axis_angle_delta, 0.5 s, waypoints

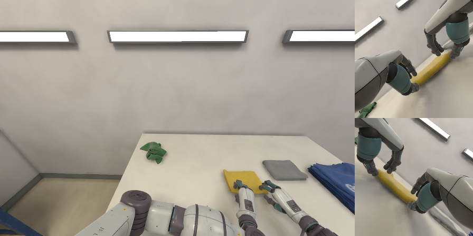R 529 -481 844, 68 4 -73, 71 23 67, 26, tips 21 35 154, 30 81 154, 6 81 154. L 530 -332 845, 68 -7 -73, -70 26 -67, 25, tips 21 -35 154, 30 -81 154, 6 -81 154. Base. Head 0 30. Camera 172 0 1524, 87 0 -50, 0 -100 0

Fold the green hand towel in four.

right position: -1.8 -2.2 5.9; rotation: 0.01 1.00 0.00 13.7; gripper: 2.5; thumb: 0.0 0.0 0.0; index: 0.0 0.0 0.0; middle: 0.0 0.0 0.0
left position: -1.8 2.2 6.0; rotation: 0.02 1.00 0.00 13.6; gripper: 2.5; thumb: 0.0 0.0 0.0; index: 0.0 0.0 0.0; middle: 0.0 0.0 0.0
base: 0.0 0.0 0.0
head: 0.0 0.1
